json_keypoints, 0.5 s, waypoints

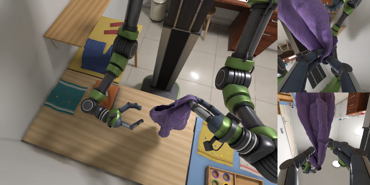R 558 -94 430, -44 90 -2, -90 -44 -7, 47, tips 0 -33 145, 12 31 146, -12 31 146. L 525 77 651, -63 -62 -47, 30 -75 59, 0, tips 0 5 146, 12 -5 148, -12 -7 147. Base. Camera 727 -52 1081, -39 -11 -91, -30 95 1
{"right": {"points": [610.6, -201.4, 432.1, 587.8, -79.0, 431.8, 528.1, -108.2, 427.2], "thumb": [0.0, -32.7, 145.1], "index": [11.5, 31.1, 146.2], "middle": [-11.5, 31.2, 146.4]}, "left": {"points": [599.8, 151.7, 707.6, 527.6, 69.6, 657.3, 521.5, 84.5, 645.5], "thumb": [0.0, 4.6, 146.5], "index": [11.5, -5.5, 147.6], "middle": [-11.5, -7.0, 147.4]}, "base": [0.0, 0.0, 0.000]}

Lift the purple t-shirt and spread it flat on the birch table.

{"right": {"points": [586.7, -140.8, 431.3, 565.8, -17.1, 433.0, 500.9, -49.4, 425.9], "thumb": [0.0, -35.7, 145.1], "index": [11.5, 34.4, 146.5], "middle": [-11.5, 34.8, 146.7]}, "left": {"points": [599.7, 151.9, 707.8, 527.5, 69.7, 657.5, 521.4, 84.7, 645.7], "thumb": [0.0, -20.8, 131.3], "index": [11.5, 14.6, 137.3], "middle": [-11.5, 12.6, 137.0]}}
